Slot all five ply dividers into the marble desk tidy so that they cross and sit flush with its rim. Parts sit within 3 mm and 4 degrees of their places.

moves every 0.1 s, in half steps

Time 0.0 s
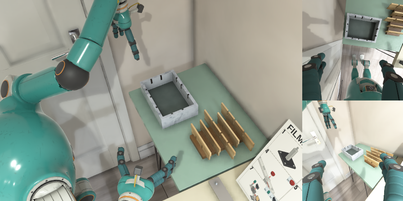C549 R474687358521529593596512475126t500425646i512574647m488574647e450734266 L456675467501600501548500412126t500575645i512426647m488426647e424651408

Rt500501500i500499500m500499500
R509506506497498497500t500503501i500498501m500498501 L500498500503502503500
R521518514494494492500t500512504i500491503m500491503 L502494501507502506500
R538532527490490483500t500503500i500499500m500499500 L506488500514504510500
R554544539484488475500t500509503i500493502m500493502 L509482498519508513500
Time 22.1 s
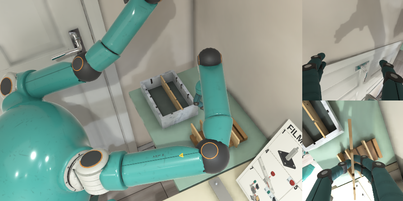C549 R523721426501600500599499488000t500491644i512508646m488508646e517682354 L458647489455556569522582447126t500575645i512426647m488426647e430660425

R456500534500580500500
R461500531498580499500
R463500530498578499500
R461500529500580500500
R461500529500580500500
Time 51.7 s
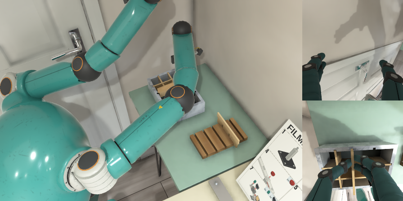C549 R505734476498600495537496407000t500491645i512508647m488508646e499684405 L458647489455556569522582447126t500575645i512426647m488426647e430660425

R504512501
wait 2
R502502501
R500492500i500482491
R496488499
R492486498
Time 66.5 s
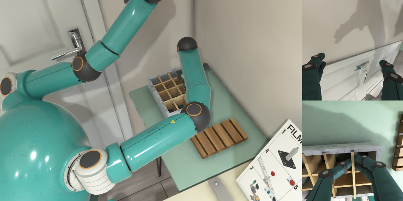C549 R510741462501600495536495407000t500492645i512509646m488509646e509688390 L459647489455556569522582447126t500575645i512426647m488426647e430660425

R500510500501498498500t500514493i500488495m500488495
R500504500t500505498i500496499m500496499
R500502500500500500500t500499500i500501500m500501500
Rt500498500i500502500m500502500
Rt500497500i500503500m500503500
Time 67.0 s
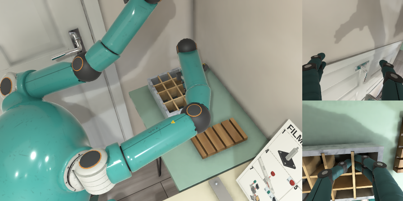C549 R510742462501600495537495407004t500490645i512511647m488511646e509689390 L458647489455556569522582447126t500575645i512426647m488426647e430660425

Rt500496500i500504500m500504500
hold
Rt500497500m500502500
hold
hold
Rt500499500
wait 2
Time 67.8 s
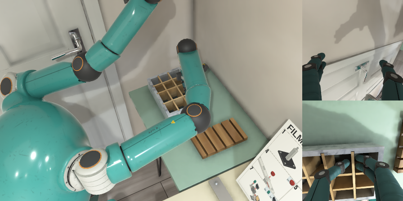C549 R510742462501600495537495407013t500484645i512515647m488514646e509689390 L458647489455556569522582447126t500575645i512426647m488426647e430660425

R500486500
R500468500t500497500i500503500m500503500
R497450497510500494500e506466479
R491438494519500491500t500496500i500504500m500504500e515462460
R482438489528500487500t500496500i500504500m500504500
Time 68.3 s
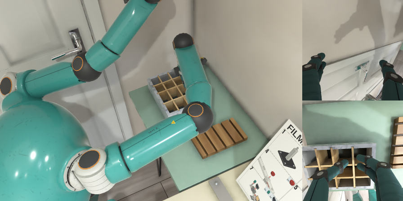C549 R509731461506600505537502407020t500480645i512518647m488518646e510683386 L459648489455556569522582447126t500575645i512426647m488426647e430660424

R473450485533500486500t500496500i500504500m500504500
R467454483535500485500t500496500i500505500m500505500
R464462480533500484500t500497500m500504500
R463468482533500484500t500495500i500505500m500505500
R461472481535500485500m500504500
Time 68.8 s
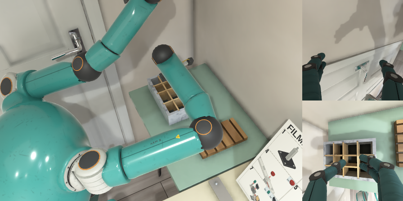C549 R500720457522591536539525411033t500474646i512524647m488524646e515678369 L458647489455556569522582447126t500575645i512426647m488426647e430660425

R460472479533500486500t500495500i500505500m500505500
R458472479533500486500m500504500
R458472480531500485500t500495500i500506500m500506500
R460472481528500487500i500504500m500504500
R467476485519500491500t500494500i500506500m500505500
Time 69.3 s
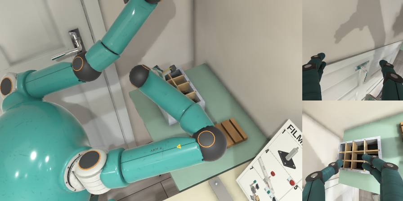C549 R489712453534573559544544421046t500468646i512531647m488531647e515677360 L458647489455556569522582447126t500575645i512426647m488426647e430660425

R476482488512500495500t500496500i500504500m500504500
R485490494
R496498499502500499500
R500500500
hold
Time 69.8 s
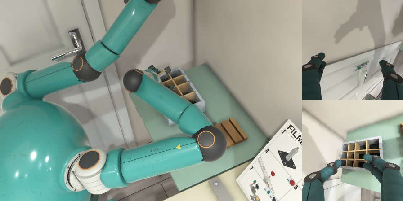C549 R487710452535570562545546423053t500465646i512534647m488534647e515676359 L458647489455556569522582447126t500575645i512426647m488426647e430660425

R500500500
hold
hold
hold
hold
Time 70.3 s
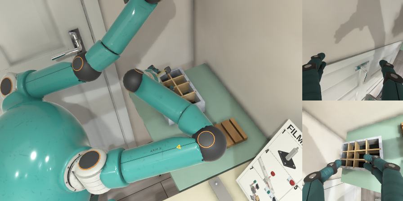C549 R487710452535570562545546423053t500465646i512534647m488534647e515676360 L458647489455556569522582447126t500575645i512426647m488426647e430660425

hold
hold
hold
hold
hold
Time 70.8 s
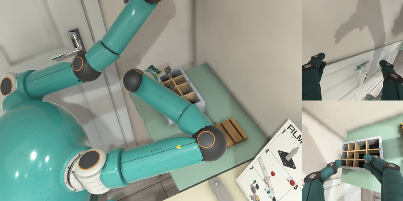C549 R487710452535570562545546423053t500465646i512534647m488534647e515676360 L458647489455556569522582447126t500575645i512426647m488426647e430660425

done
